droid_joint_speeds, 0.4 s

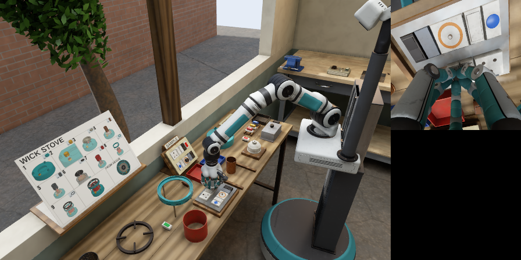R joints -43 48 80 1 51 36, 522 429 61, 0 1 -100, 99 10 0, 10, tips 0 -13 145, 13 -4 145, 8 11 145, -7 11 145, -14 -4 147. Torso joints 664. Base. Camera 156 1371 1056, 36 -76 -54, -92 -39 -5

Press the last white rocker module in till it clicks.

[0.00, -0.12, 0.04, 0.01, 0.06, -0.01, 0.82, 0.000, -0.017, 0.002, 0.016, -0.005, 0.004, 0.010, 0.015, 0.004, -0.011, 0.013, 0.002, -0.008, -0.003, 0.000, 0.000, 0.000, 0.000, 0.000]
